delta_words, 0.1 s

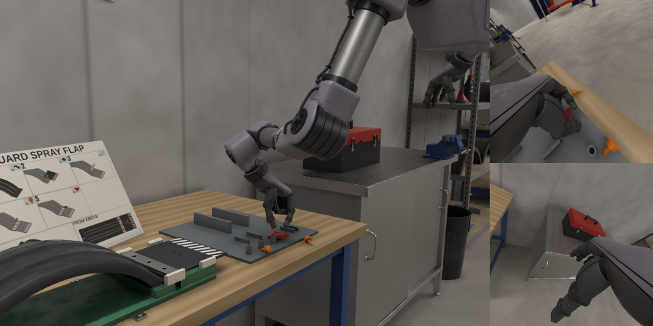R 637 50 1444, 0 100 0, -33 0 94, 96, tips 15 -12 123, 26 105 124, 5 106 125, -16 106 122, -40 102 103. L 93 350 1120, 3 98 -22, -84 -9 -53, 10, tips 16 -28 123, 22 -62 124, 5 -43 73, -11 -40 65, -27 -38 58. Base. Camera 409, 0 17 99, 100 0 0

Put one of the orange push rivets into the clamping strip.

R right 0 tipaway 0 L right 43 down 8 away 33 tipnear 3 ccw 2 tipright 3 open 7t500504501i500494501m500500502r500501502l500500502 B500500500
